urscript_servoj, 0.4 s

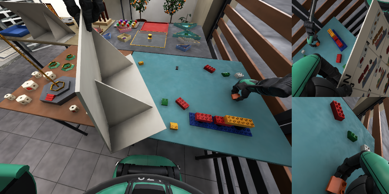R joints 81 91 -89 111 49 -47 44, 491 -462 796, -2 -17 -99, 99 -14 0, 26, tips 15 24 124, 23 65 125, 7 65 125, -11 43 56, -22 41 51. L joints 112 46 -60 98 125 -105 -37, 406 143 1150, 4 17 -98, 24 96 17, 0, tips 25 -41 124, 23 -54 127, 5 -43 120, -10 -43 56, -22 -42 51. Torso joints 190. Base. Head 3 44. Camera 162 4 1225, 57 4 -82, 5 -100 -1
servoj([1.4212, 1.5848, -1.5613, 1.9337, 0.8541, -0.8252, 0.7685]) # right
rq_move(187) # right
set_thumb([0.015, 0.024, 0.124]) # right
set_index([0.023, 0.065, 0.125]) # right
set_middle([0.007, 0.065, 0.125]) # right
set_ring([-0.011, 0.043, 0.056]) # right
set_little([-0.022, 0.041, 0.051]) # right
servoj([1.9602, 0.8080, -1.0456, 1.7092, 2.1849, -1.8395, -0.6371]) # left
rq_move(255) # left
set_thumb([0.025, -0.041, 0.124]) # left
set_index([0.023, -0.054, 0.127]) # left
set_middle([0.005, -0.043, 0.120]) # left
set_ring([-0.010, -0.043, 0.056]) # left
set_little([-0.022, -0.042, 0.051]) # left
set_torso([0.190])
set_base([0.000, 0.000, 0.0000])
set_head([0.0516, 0.7678])

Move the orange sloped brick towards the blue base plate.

servoj([1.4232, 1.5865, -1.5578, 1.9354, 0.8604, -0.8291, 0.7630]) # right
rq_move(180) # right
set_thumb([0.015, 0.022, 0.124]) # right
set_index([0.023, 0.066, 0.125]) # right
set_middle([0.007, 0.066, 0.125]) # right
set_ring([-0.010, 0.043, 0.056]) # right
set_little([-0.021, 0.041, 0.052]) # right
servoj([1.9620, 0.8069, -1.0451, 1.7078, 2.1861, -1.8410, -0.6355]) # left
set_thumb([0.008, -0.067, 0.111]) # left
set_index([0.021, -0.040, 0.122]) # left
set_middle([0.004, -0.034, 0.113]) # left
set_little([-0.021, -0.041, 0.052]) # left
set_base([0.000, 0.000, -0.0001])
